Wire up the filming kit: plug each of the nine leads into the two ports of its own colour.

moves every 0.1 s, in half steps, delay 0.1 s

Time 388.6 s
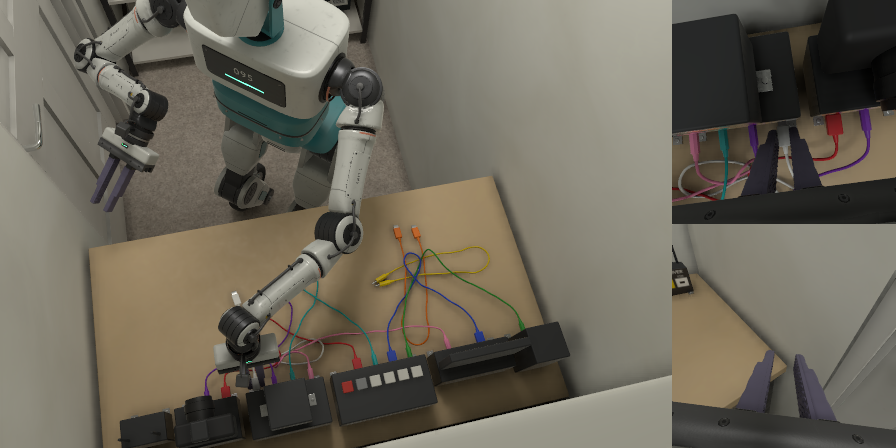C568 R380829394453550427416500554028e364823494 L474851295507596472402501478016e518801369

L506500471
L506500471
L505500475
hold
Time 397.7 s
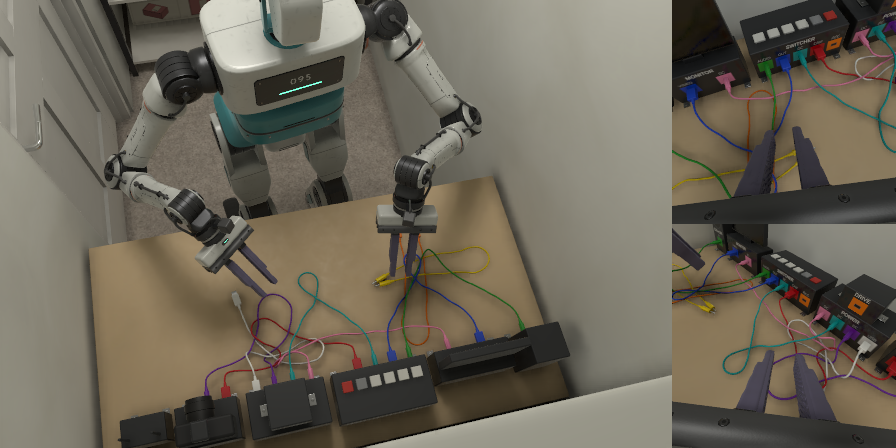C568 R480833346567563462451499413028e387828414 L556832356501582443400500498025e595813447

R489508511506426511500e505456433
R487508512502426512500e523462428
R483510510500426514500e537464427
R481510509498426514500e548464425
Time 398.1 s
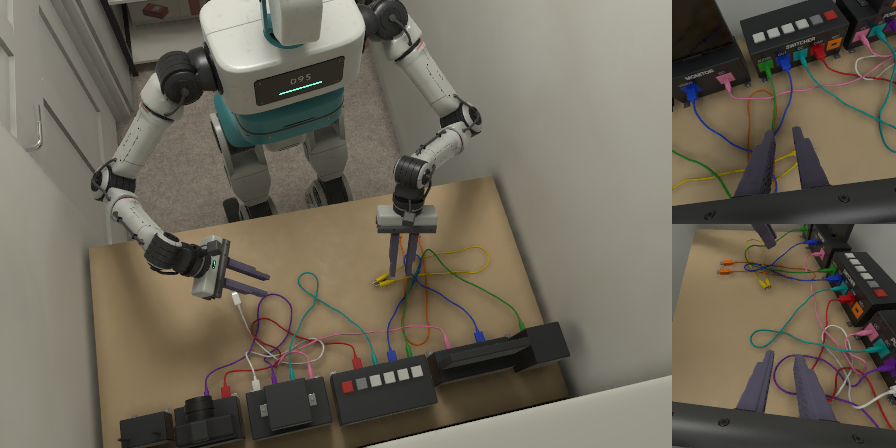C568 R477835349571571503505500400028e391820398 L556832356501582443400500498025e595813447

R481510507496426515500e547454427
R481510507494428513500e535436431
R476508503492428513500e528422438
R472508500489428511497e533422443
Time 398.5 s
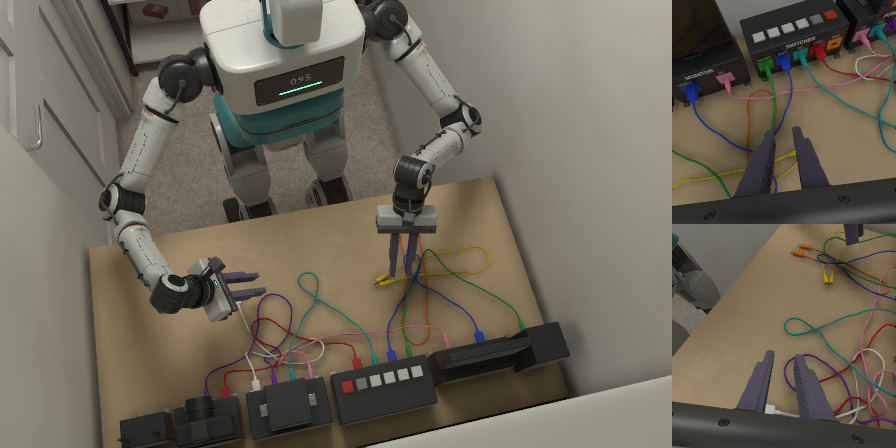C568 R473837350552577537558500418028e400806383 L556832356501582443400500498025e595813447

R473508497487428510500e536426453
R473510496487428508500e537430461
R473510494487428506500e538434467
R473510492484428504500e534436471
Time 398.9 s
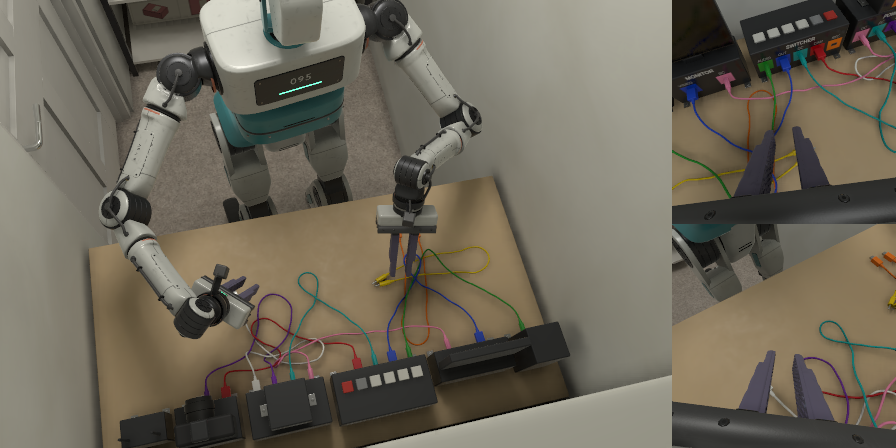C568 R467839349522584550592500461025e409791374 L556832356501582443400500498025e595813447

R477510491484426502500e530442480
R476510489484428502500e524442485
R478508489486436500500e515450490
R481506490490444499500e506462497
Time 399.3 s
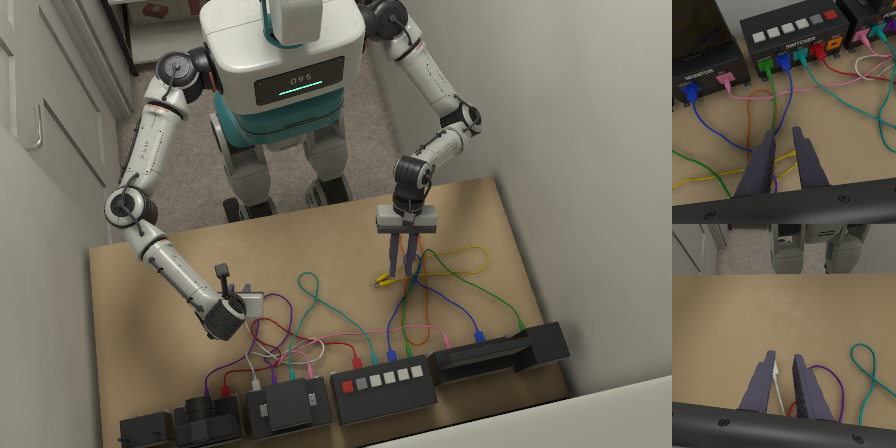C568 R462841347494589544599500514025e414779371 L556832356501582443400500498025e595813447

R487506494494462499500
R494504497496480499500
hold
hold
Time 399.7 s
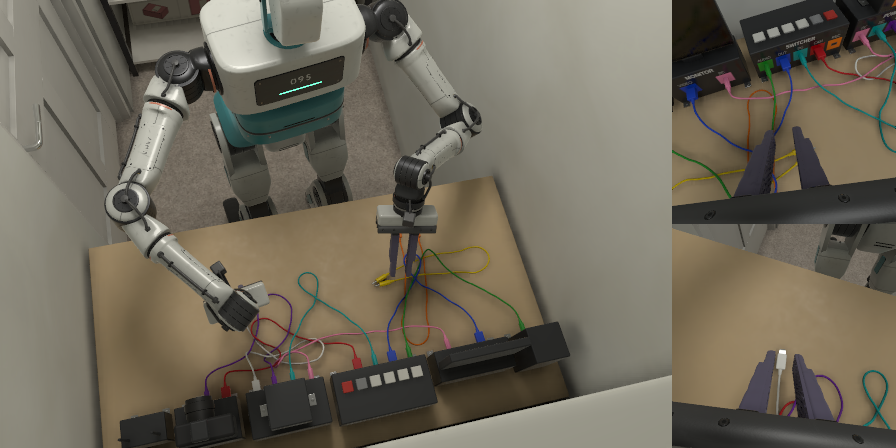C568 R459841346484591537593500538025e414776371 L556832356501582443400500498025e595813447

R500500500500500500500
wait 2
R500504502
R500512502
R500532502
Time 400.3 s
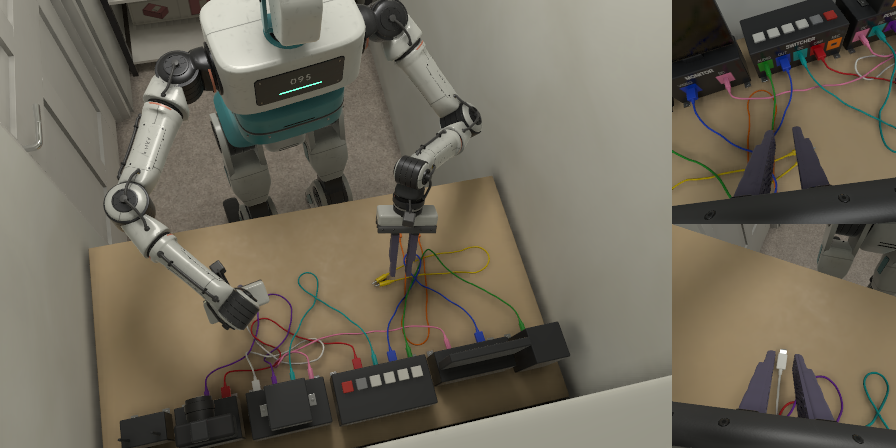C568 R459843346485591537592500538025e414777371 L556832356501582443400500498025e595813447

R500554500502500500500
R500564500
R500564500
R500548500
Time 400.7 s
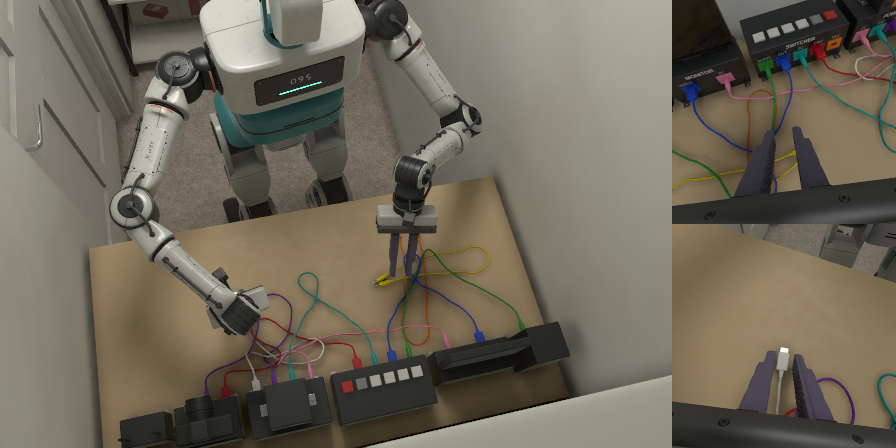C568 R459855346485591538592500538025e415783371 L556832356501582443400500498025e595813447

R500526500
R500510500
hold
hold
